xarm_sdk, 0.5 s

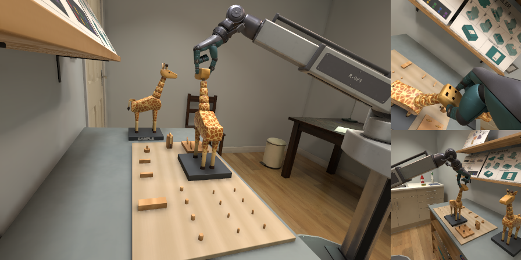R 758 -25 355, -1 5 -100, 94 35 0, 10, tips 15 25 122, 16 69 123, 7 32 70, -8 29 65, -17 31 57. Camera 732 745 354, 4 -96 -28, -99 -7 10
arm.set_servo_cartesian([758.2, -25.4, 355.4, 179.9, -2.8, 110.4])
arm.set_gripper_position(94)
arm.move_thumb(15.2, 25.3, 121.5)
arm.move_index(15.8, 69.0, 122.8)
arm.move_middle(6.8, 32.1, 69.9)
arm.move_ring(-7.8, 28.7, 64.7)
arm.move_little(-16.7, 30.8, 56.9)

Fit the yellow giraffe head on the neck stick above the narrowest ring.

arm.set_servo_cartesian([756.1, -23.3, 346.0, 179.9, -2.8, 110.4])
arm.set_gripper_position(83)
arm.move_thumb(15.4, 24.2, 121.6)
arm.move_index(15.8, 70.1, 122.8)
arm.move_middle(6.7, 32.1, 70.5)
arm.move_ring(-8.1, 29.0, 63.5)
arm.move_little(-16.7, 30.8, 55.9)
